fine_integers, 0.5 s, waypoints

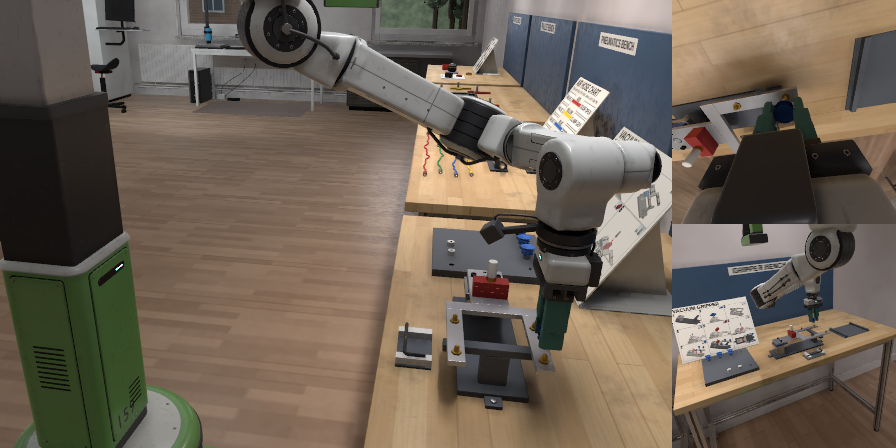R 748 -199 122, 0 0 -100, 1 -100 0, 28. Base. Camera 583 -906 528, -16 92 -36, 98 18 2
74816,-19862,12229,31403,122,-8,2782,0,0,0

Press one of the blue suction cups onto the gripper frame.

74779,-20144,11675,31421,-31,109,39,22,-3,-6
